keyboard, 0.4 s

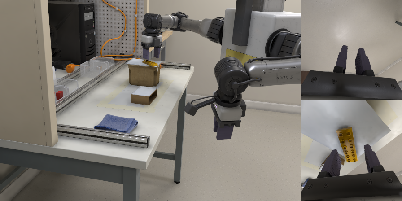R 13 363 1653, 0 100 0, 83 0 56, 54. L 207 382 817, 3 97 25, -10 -24 97, 22. Base. Camera 521, 1 34 94, 100 -3 0

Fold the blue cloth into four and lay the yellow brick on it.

R> a1 f2 s1
